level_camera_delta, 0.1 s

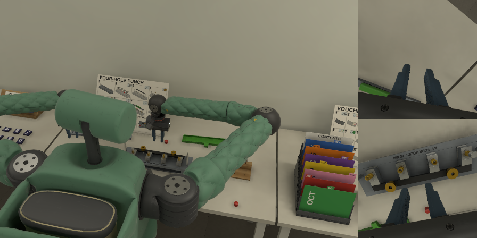R -82 1139 1408, -1 100 0, -98 -1 22, 28. L -497 1124 1412, 1 100 0, -99 1 -13, 26. Base. Camera 1296, 1 59 81, 100 -2 0

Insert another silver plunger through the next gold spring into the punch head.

R564507499500500500500 L499500500500500500500
